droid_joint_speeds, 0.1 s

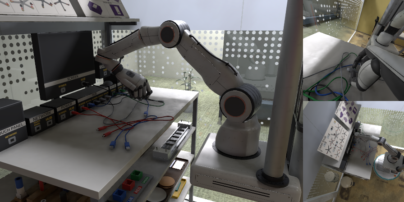R joints 13 45 67 -71 130 130, 579 -253 26, -2 -34 -94, -100 3 1, 2, tips 23 49 155, 26 82 157, 9 64 89, -14 62 79, -32 60 72. Torso joints 442. Base. Camera 2 884 415, 39 -87 -30, -91 -41 -1

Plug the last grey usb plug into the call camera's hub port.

[0.00, 0.00, 0.00, 0.00, 0.00, 0.00, 1.00, -0.012, -0.038, 0.020, -0.011, 0.040, 0.030, 0.000, 0.000, 0.000, 0.000, 0.000, 0.000, 0.000, 0.000, 0.000, 0.000, 0.000, 0.000, 0.00]
